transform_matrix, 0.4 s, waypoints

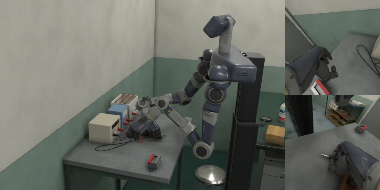R 353 -129 -5, -32 -13 -94, -40 92 0, 2, tips 18 34 105, 19 58 107, 6 44 71, -10 40 63, -21 39 56. L 471 158 133, 24 -24 -94, -70 -71 0, 12, tips 17 -28 106, 17 -67 108, 7 -43 74, -10 -40 66, -22 -39 59. Base. Camera 269 1621 874, 10 -94 -32, -99 -12 2
right matrix: -0.862 -0.395 -0.317 0.353 -0.372 0.919 -0.134 -0.129 0.344 0.003 -0.939 -0.005; gripper: 0.002; thumb: 0.018 0.034 0.105; index: 0.019 0.058 0.107; middle: 0.006 0.044 0.071; ring: -0.010 0.040 0.063; little: -0.021 0.039 0.056
left matrix: 0.668 -0.704 0.242 0.471 -0.661 -0.710 -0.242 0.158 0.342 0.002 -0.940 0.133; gripper: 0.012; thumb: 0.017 -0.028 0.106; index: 0.017 -0.067 0.108; middle: 0.007 -0.043 0.074; ring: -0.010 -0.040 0.066; little: -0.022 -0.039 0.059
base: 0.000 0.000 0.000

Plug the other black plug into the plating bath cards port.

right matrix: -0.878 -0.354 -0.323 0.350 -0.333 0.935 -0.121 -0.138 0.345 0.001 -0.939 0.011; gripper: 0.000; thumb: 0.018 0.038 0.104; index: 0.019 0.052 0.105; middle: 0.006 0.044 0.066; ring: -0.010 0.040 0.059; little: -0.021 0.040 0.053
left thumb: 0.017 -0.027 0.106; little: -0.021 -0.039 0.059
